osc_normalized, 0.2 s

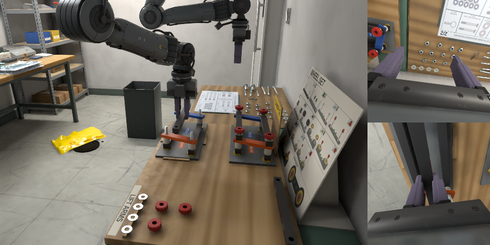R 118 -82 910, 1 -1 -100, 100 1 1, 19. L 292 262 1049, 0 0 -100, 0 100 0, 94. Base. Camera 298 -998 1267, -17 91 -38, 98 19 -1

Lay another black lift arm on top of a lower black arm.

[-0.166, 0.193, -0.009, -0.002, -0.003, -0.003, 0.78, 0.000, 0.000, 0.000, 0.000, 0.000, 0.000, -1.00, 0.000, 0.000, 0.000]
